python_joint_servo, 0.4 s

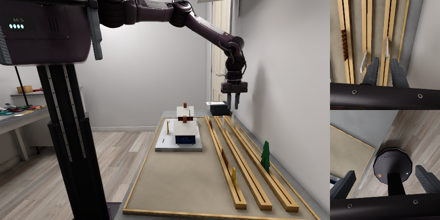R joints 145 -10 -133 96 -29 48 -158, 439 70 378, 0 0 -100, 0 -100 0, 110. L joints 49 97 -94 63 -49 24 30, 203 733 128, 1 -1 -100, 56 83 0, 22. Torso joints 839. Base. Camera 739 104 349, -87 41 -27, 45 89 -7
right.servo_j([2.524, -0.174, -2.328, 1.681, -0.504, 0.836, -2.756])
right.gripper.move(0.110)
left.servo_j([0.853, 1.699, -1.648, 1.101, -0.860, 0.413, 0.528])
left.gripper.move(0.022)
torso.move(0.839)
base.move(0.000, 0.000, 0.000)

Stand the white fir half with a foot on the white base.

right.servo_j([2.524, -0.175, -2.328, 1.679, -0.504, 0.838, -2.757])
left.servo_j([0.849, 1.686, -1.646, 1.076, -0.860, 0.415, 0.522])
